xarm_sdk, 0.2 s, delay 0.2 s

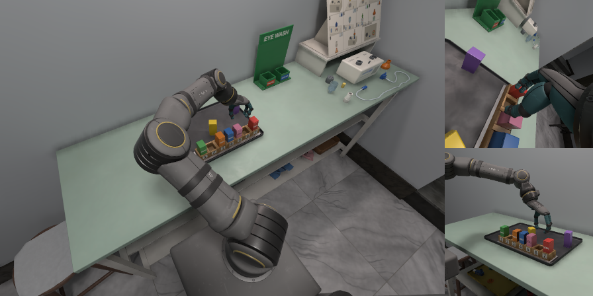R 469 -238 107, 1 -1 -100, -18 -98 1, 42, tips 12 12 105, 18 66 105, 3 66 105. Base. Camera 3 120 666, 51 -31 -80, -52 -86 0
arm.set_servo_cartesian([468.5, -238.0, 106.8, 179.7, -0.5, -10.3])
arm.set_gripper_position(439)
arm.move_thumb(12.4, 12.1, 104.5)
arm.move_index(17.8, 66.2, 105.5)
arm.move_middle(3.2, 66.5, 105.3)
base.move(0.0, 0.0, 0.0)

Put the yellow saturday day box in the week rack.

arm.set_servo_cartesian([515.3, -153.6, 102.4, 180.1, -0.4, -28.0])
arm.set_gripper_position(441)
arm.move_thumb(12.5, 11.9, 104.5)
arm.move_index(17.8, 65.9, 105.5)
base.move(-0.1, -0.1, 0.0)
